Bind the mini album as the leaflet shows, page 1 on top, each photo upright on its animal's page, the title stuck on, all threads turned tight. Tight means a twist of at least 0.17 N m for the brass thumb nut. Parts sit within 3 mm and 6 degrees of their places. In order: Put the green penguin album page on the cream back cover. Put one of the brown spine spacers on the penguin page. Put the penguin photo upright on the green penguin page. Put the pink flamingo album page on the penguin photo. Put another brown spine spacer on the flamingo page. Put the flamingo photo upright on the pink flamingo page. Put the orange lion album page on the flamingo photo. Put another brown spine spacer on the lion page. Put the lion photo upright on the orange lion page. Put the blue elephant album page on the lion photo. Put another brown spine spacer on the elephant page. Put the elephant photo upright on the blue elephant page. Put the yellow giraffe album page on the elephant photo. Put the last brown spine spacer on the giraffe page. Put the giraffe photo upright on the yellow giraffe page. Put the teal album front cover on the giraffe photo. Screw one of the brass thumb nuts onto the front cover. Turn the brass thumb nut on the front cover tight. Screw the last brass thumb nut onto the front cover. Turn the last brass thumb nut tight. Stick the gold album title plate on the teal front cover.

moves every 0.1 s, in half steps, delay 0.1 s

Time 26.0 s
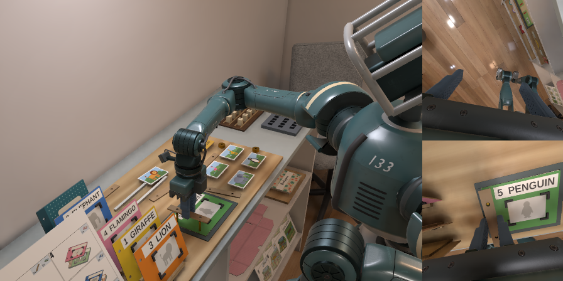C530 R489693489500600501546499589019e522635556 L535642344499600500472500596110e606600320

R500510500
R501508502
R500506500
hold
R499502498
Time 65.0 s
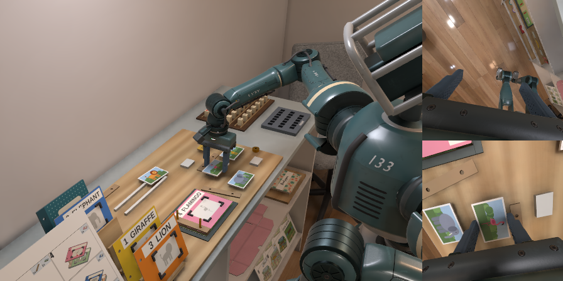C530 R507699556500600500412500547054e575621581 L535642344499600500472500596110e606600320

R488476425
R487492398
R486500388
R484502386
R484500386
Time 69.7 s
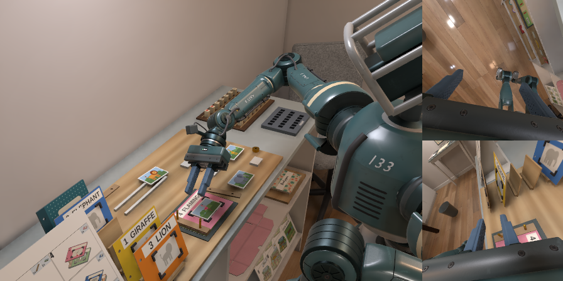C530 R492674486468551420417526549030e561624580 L535642344499600500472500596110e606600320

R490488480473504507500
R490488480473504507500
R490492478477504506500
R489500474483504505500
R488506472486502504500
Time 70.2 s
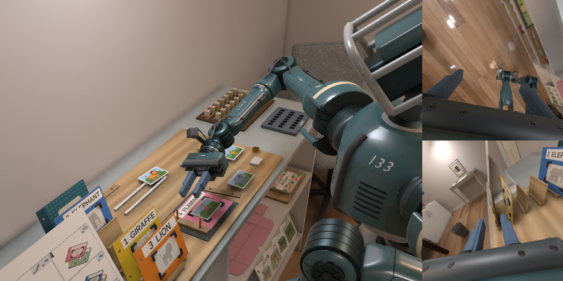C530 R489670480462526411417532545030e558627579 L535642344499600500472500596110e606600320

R489506474489502505500
R489506474489502505500e452490484
R487510475490502503500e451490480
R485514477
R491512484
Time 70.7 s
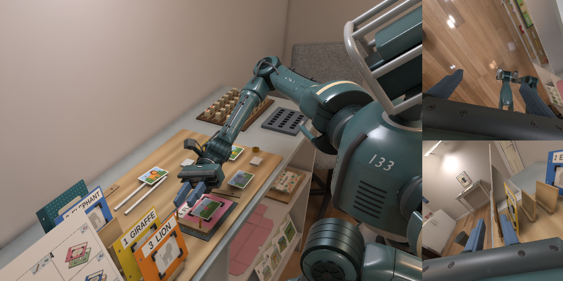C530 R485672473459515410417534543030e545626574 L535642344499600500472500596110e606600320

R496502493
hold
hold
R499500498
R497502490
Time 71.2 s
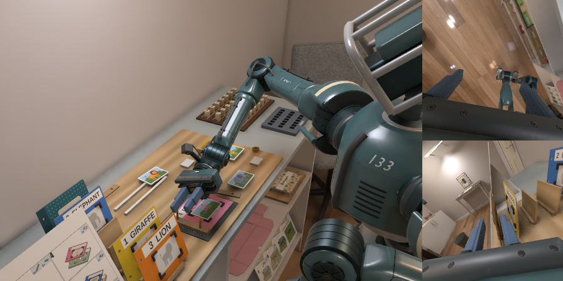C530 R484674470459515410417534544030e542626573 L535642344499600500472500596110e606600320

R493504481
R486504473501500502500
R485506467e470512481
R485506469e477518483
R490504478
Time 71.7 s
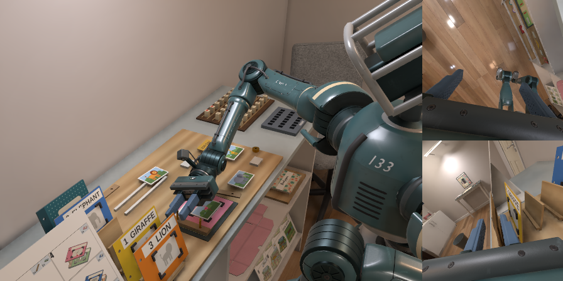C530 R481675463459514410417534544030e536627569 L535643344499600500472500596110e606600320

R495502489
hold
hold
R500500500500500500470
hold
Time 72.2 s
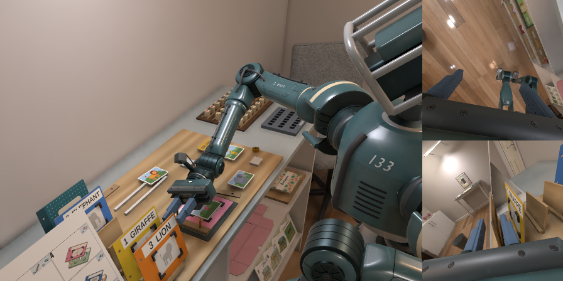C530 R480675461459514410417534544030e533629567 L535642344499600500472500596110e606600320

hold
hold
hold
hold
hold
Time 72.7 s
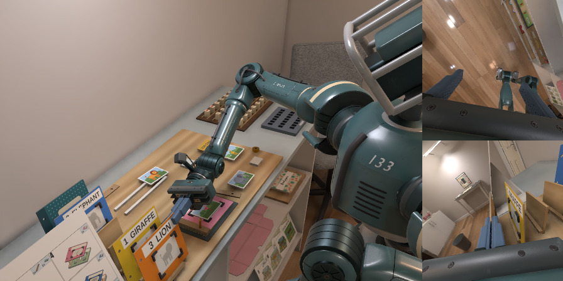C530 R480675461459514410417534544001e533629567 L535642344499600500472500596110e606600320

hold
R499488502
R496474507e518498512
R498460521
R504452538
R513456555
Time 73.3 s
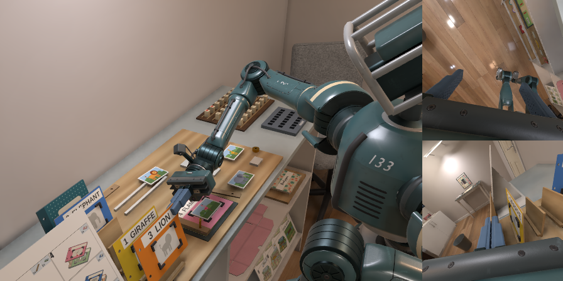C530 R479669465459515410417534544001e537628570 L535642344499600500472500596110e606600320

R524468566
R531476577
R543486590
R551494602499500498500
R551500604498500492500
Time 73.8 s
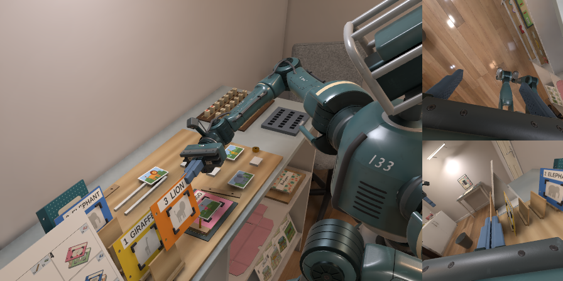C530 R488662486459515410417534544001e562628580 L535643344499600500472500596110e606600320

R540504595495502481500
R522514575488504464500
R509522556482506449500
R499526544480506441500
R496526538479508439500
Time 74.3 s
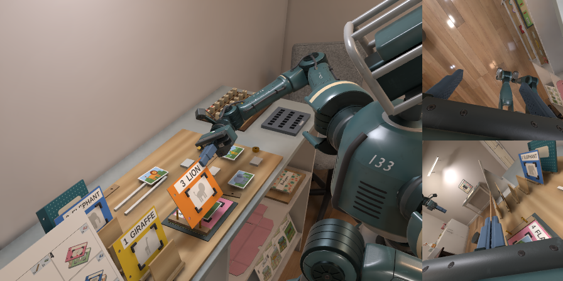C530 R496665508460519410434562542001e582624581 L535642344499600500472500596110e606600320

R495526535481508439500
R495526535481508439500
R493526535479508439500
R495530535480508441500
R496538530483508446500
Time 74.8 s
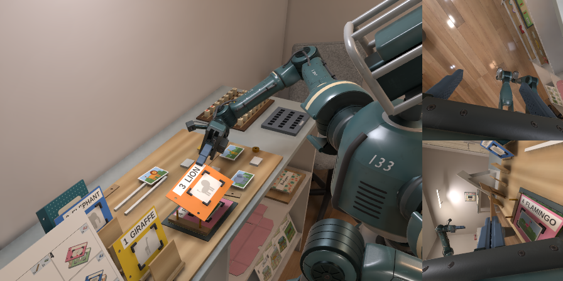C530 R494673518466523409484594529001e576620581 L535642344499600500472500596110e606600320

R497544526486506456500
R498538515493502475500
R499528504498500492500
hold
hold
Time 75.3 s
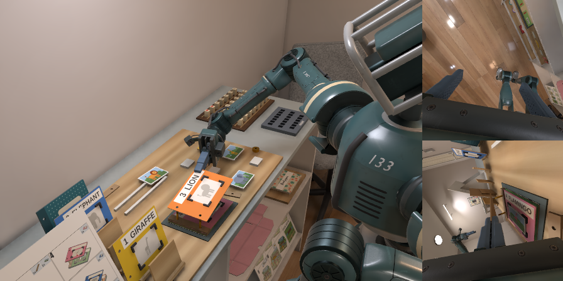C530 R494682522470524408511597521001e568621581 L535642344499600500472500596110e606600320

hold
R500500500
hold
R502504499
R502506499
R500508500499500498500
R500510500
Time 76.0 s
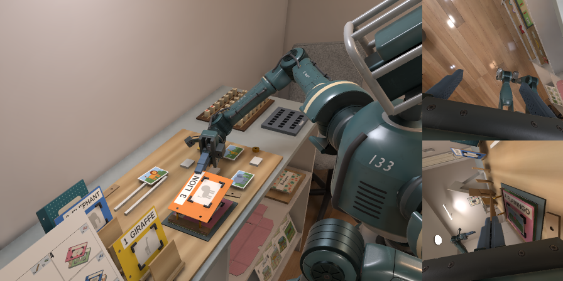C530 R494683522469524408511597521001e568621581 L535642344499600500472500596110e606600320

R500510500
R500510500
R500510500
R500510500
R500510500
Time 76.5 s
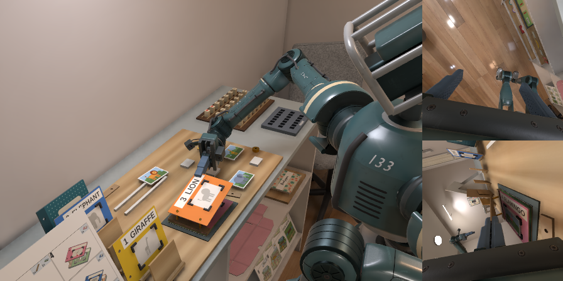C530 R494685522470524408512597521001e566622581 L535642344499600500472500596110e606600320

R500510500
R500510500504500499500
R499510498
R499508498503500497500
R500508500503500497500
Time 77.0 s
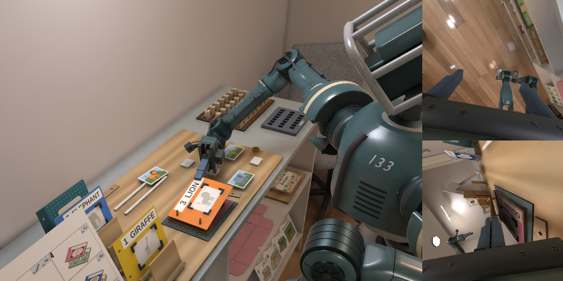C530 R494688522470525408512597523001e564622580 L535642344499600500472500596110e606600320

R500504500504500499500
hold
hold
R500500500
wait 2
R500500500500500500540
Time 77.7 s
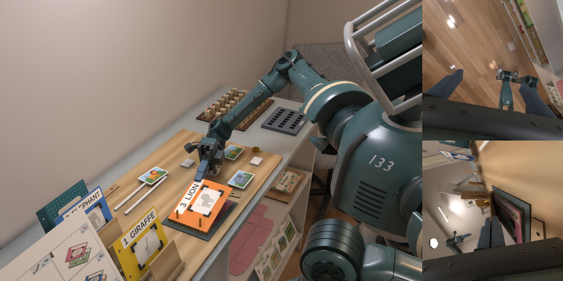C530 R494689522470528409513596525001e564622580 L535642344499600500472500596110e606600320

R500500500500500500540
R500500500500500500540
R500500500500500500540
R500500500500500500540
R500500500500500500537
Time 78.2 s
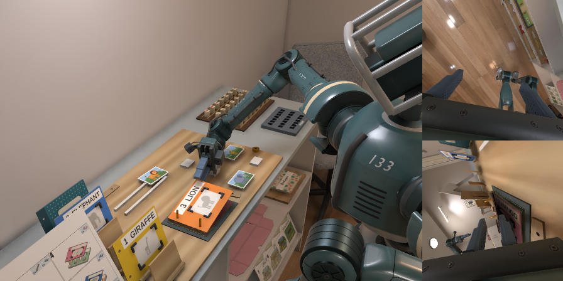C530 R494689522470528409513596525029e564622580 L535642344499600500472500596110e606600320

hold
hold
hold
hold
R501500502
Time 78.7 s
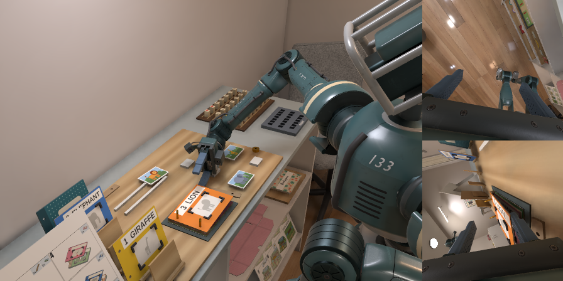C530 R494689522470528409513596525066e564622580 L535642344499600500472500596110e606600320

R505500509
R509498516
R512496522
R513490524
R510472520
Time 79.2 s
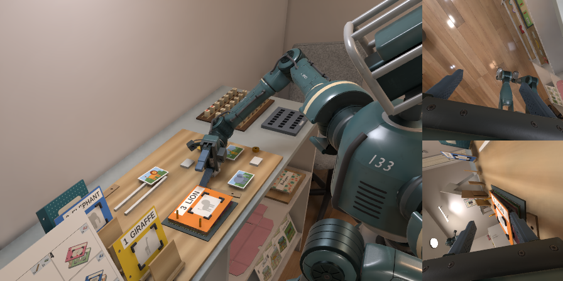C530 R496689526470528409513596525066e566621581 L535642344499600500472500596110e606600320

R509454518502496501500
R513460524510480508500
R513476532521462515500
R511498534528452519500
R511512532530448521500
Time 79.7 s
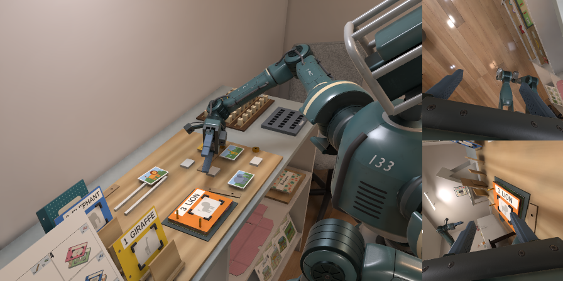C530 R499680533485537408499593537066e570618581 L535642344499600500472500596110e606600320

R511518532530448521500
R509520535530448521500
R508520537530448521500
R509518539530450521500
R508518544533452522500
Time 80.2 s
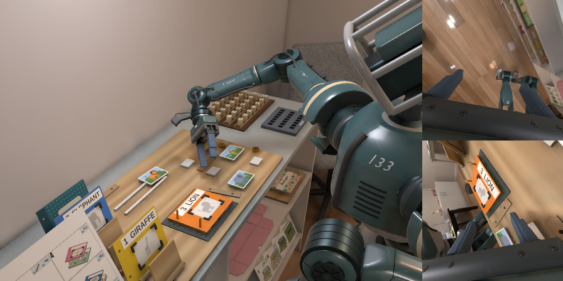C530 R502685543518563424459575552066e562621580 L535642344499600500472500596110e606600320

R504518546538456525468
R501516551542460526500
R499514558545466527500e524496506
R498512563548472531500
R496510563548478533500
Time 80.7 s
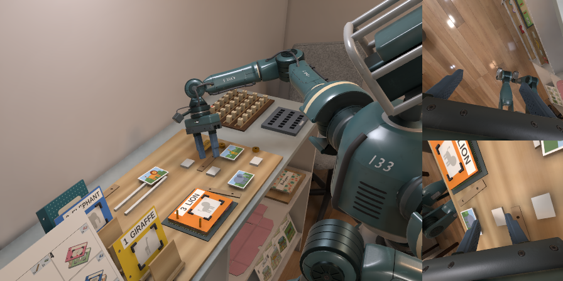C530 R502690557521591463424539552043e563621580 L535643344499600500472500596110e606600320

R496516563548480533500
R495524557543482530500
R495526536526488520500
R500524515510496508500
R501516504
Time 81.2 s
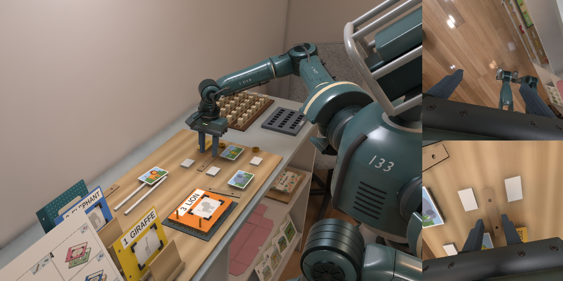C530 R501695571500600499411501547034e572617581 L535642344499600500472500596110e606600320

hold
R500500500500500500500
hold
R500502500
R500510500
R500518500
R500522500
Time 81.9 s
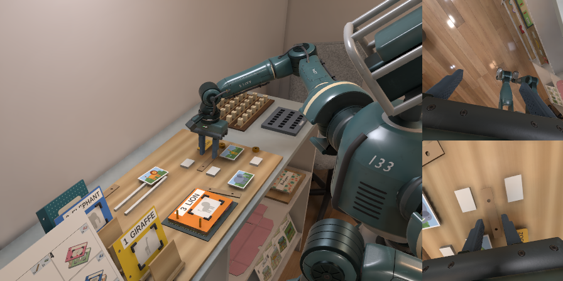C530 R502697571500600500412500547034e572617581 L535642344499600500472500596110e606600320

R500524500
R500522500
R500518500
R500510500
hold
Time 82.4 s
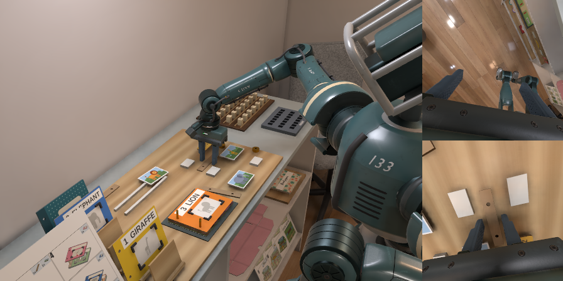C530 R502703571500600500412500547034e569617581 L535642344499600500472500596110e606600320

R500500500501500502466
hold
R498500501500500500500
hold
hold
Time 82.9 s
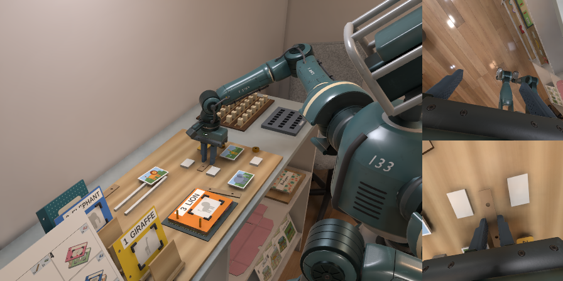C530 R502704571500600500412500547019e570617581 L535642344499600500472500596110e606600320

hold
hold
R500490500
R500474500
R499450498
R499434490500506500500e519498501
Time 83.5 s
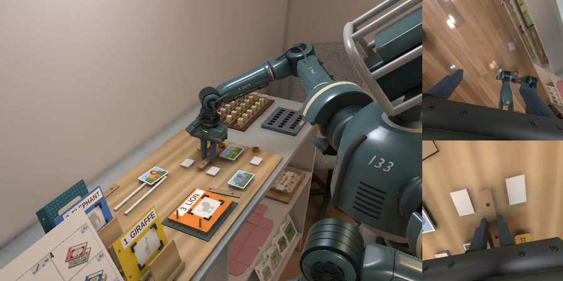C530 R501699571500600500412500547019e570617581 L535642344499600500472500596110e606600320

R494440456500524500500e504506501
R489456420499544498500
R483476399499556498500
R483494391500560500500
R482500389500562500500
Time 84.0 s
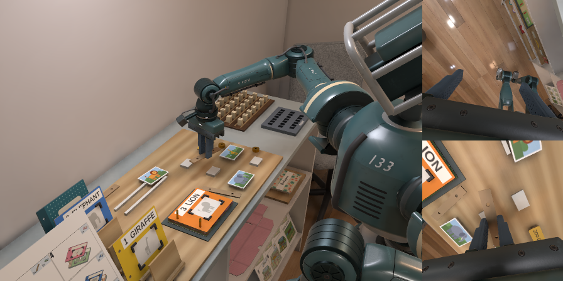C530 R499687553500600500433500574019e569618581 L535643344499600500472500596110e606600320

R484500388500562500500
R484498388500562500500
R482498389498562501500
R483500391498562501500
R482500389498562501500
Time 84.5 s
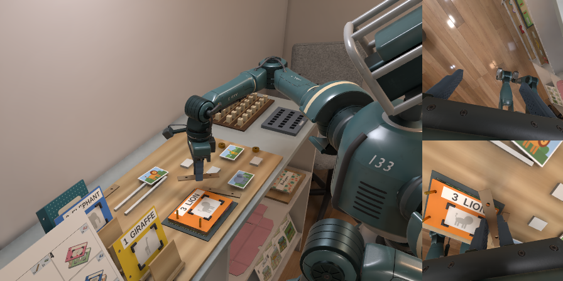C530 R494687522500600500486500599019e549626576 L535642344499600500472500596110e606600320

R482498389500562500500e414526449
R483498393500560500500e415522438
R487502406500552500500
R490508424498544501500
R494514454498528501500
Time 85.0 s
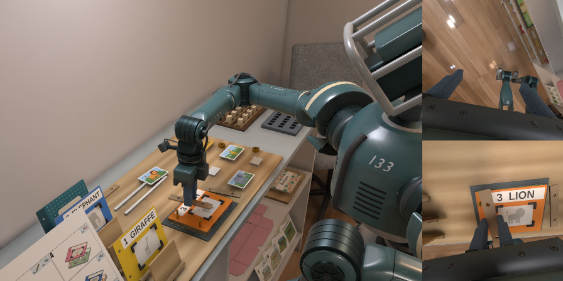C530 R490687493500600501538499592019e526634561 L535643344499600500472500596110e606600320

R497520482
R499514496500502500500
R500504500
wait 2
R500502500
R500504500
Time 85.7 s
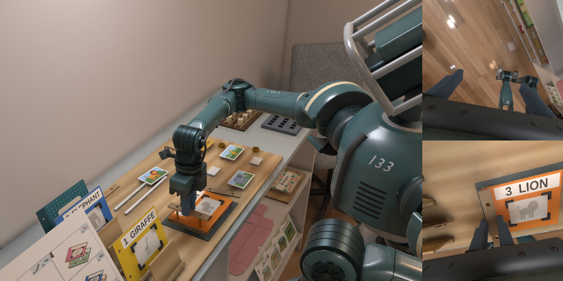C530 R489690489500600500546500589019e522636556 L535642344499600500472500596110e606600320

R500506500
R500508500
R500508500
R500510500
R500510500
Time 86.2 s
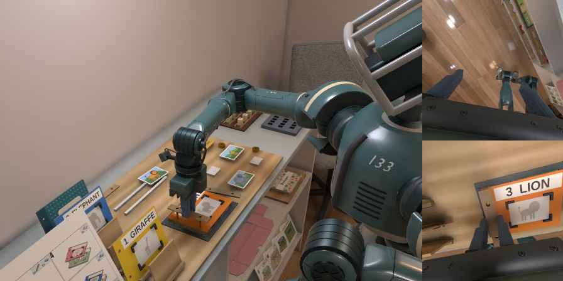C530 R489692489500600500546500589019e522637556 L535642344499600500472500596110e606600320

R500510500
R500508500
R500506500
R500504500
R498502499
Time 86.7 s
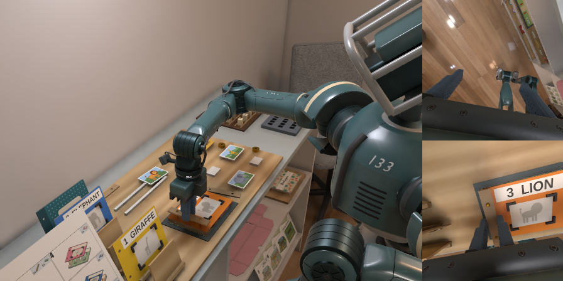C530 R489694489500600500546500589019e522638556 L535642344499600500472500596110e606600320

R499502498
hold
R502500499
R502500499
R502502501
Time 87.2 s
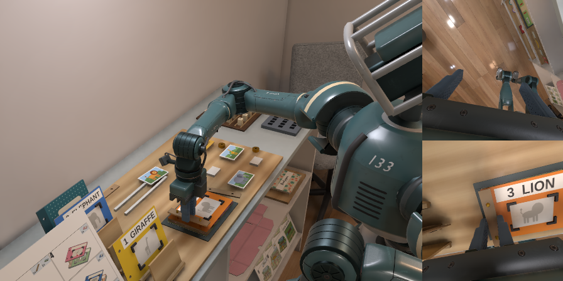C530 R489695489500600500546500589019e522638556 L535642344499600500472500596110e606600320

R501504502
R500506500
R500508500
R500510500
R500510500
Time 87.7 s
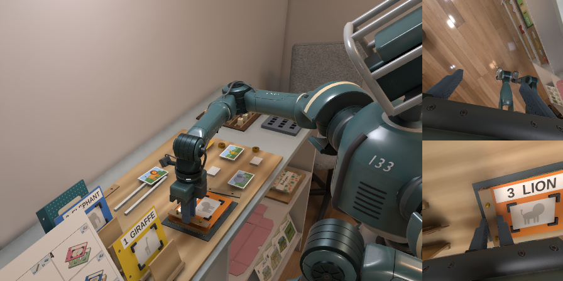C530 R489696489500600500546500589019e522638556 L535642344499600500472500596110e606600320

R500510500
R500510500
R500508500
R500506500
R499504498
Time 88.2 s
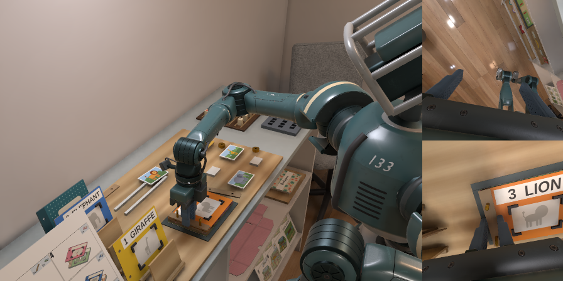C530 R489699489500600500546500589019e522639556 L535642344499600500472500596110e606600320

hold
hold
hold
R500500500500500500511
hold
hold
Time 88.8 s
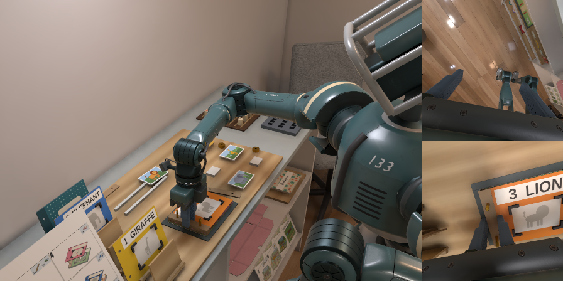C530 R489699489500600500546500589024e522640556 L535642344499600500472500596110e606600320

hold
R500494500
R500484500
R497466505500498500539
R493444514500492500500
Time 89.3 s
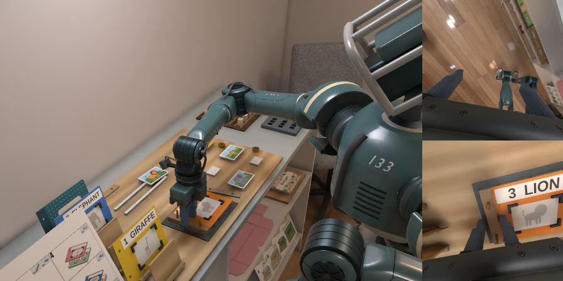C530 R489697489500600500546500589030e522639556 L535642344499600500472500596110e606600320

R482448534500476500500
R467476563500456500500
R456496582500442500500
R453502587500438500500
R455502585500436500500
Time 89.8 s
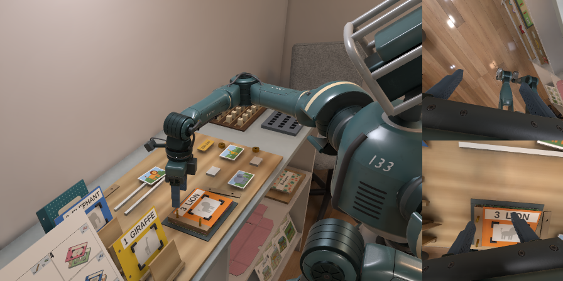C530 R481688504500600500511500599069e527634562 L535642344499600500472500596110e606600320

R455502585500436500500
R455502587502436501500
R455500587502436501500
R453500587500436500500
R453500587500438500500
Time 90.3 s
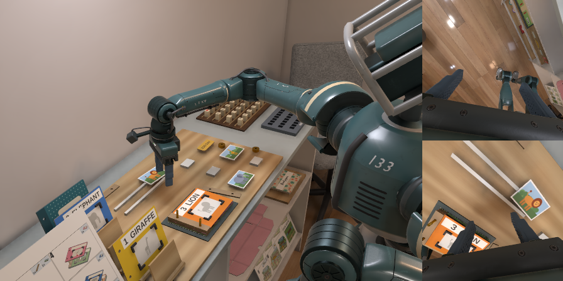C530 R468689528500600500452500588069e533632567 L535642344499600500472500596110e606600320

R457506580501442502500
R463516570501446502500
R474524550502460499500
R488526524502482499500
R495522505
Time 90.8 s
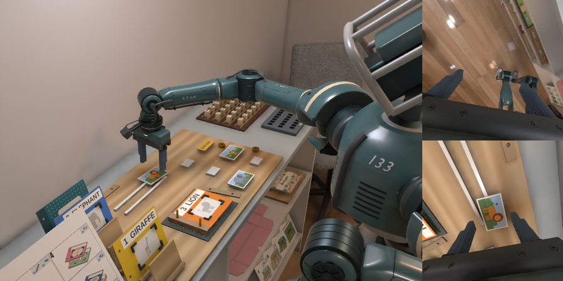C530 R459692546501600500418501558069e532633566 L535642344499600500472500596110e606600320

Re500494500
hold
hold
hold
R502508499500498500500
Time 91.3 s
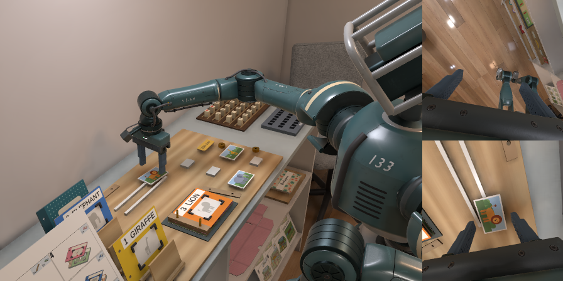C530 R459694547500600500418500557069e531632565 L535642344499600500472500596110e606600320

R503516497
R503522497
R501524498
R500522500
R500516500
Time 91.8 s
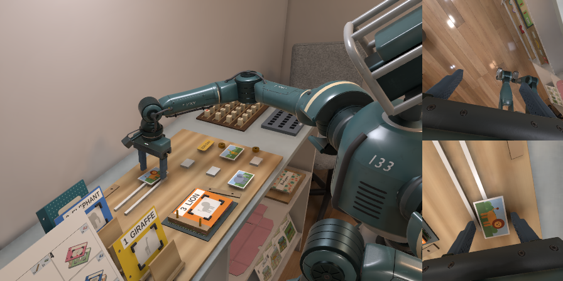C530 R459699546500600500418500557069e531634565 L535642344499600500472500596110e606600320

R500510500
hold
hold
R500500500500500500460
R500500500500500500460
R500500500500500500460
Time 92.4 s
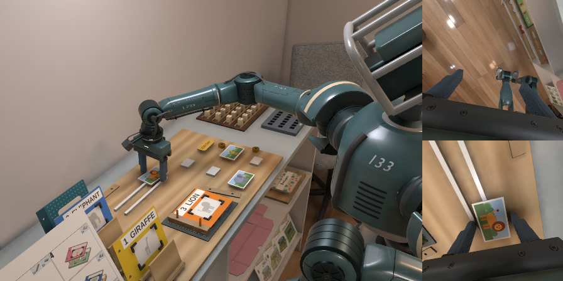C530 R459701546500600500418500557067e531634565 L535642344499600500472500596110e606600320

R500500500500500500460
R500500500500500500490
R500500500500500500490
R500500500500500500490
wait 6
R500498500
R500488500
R503476497
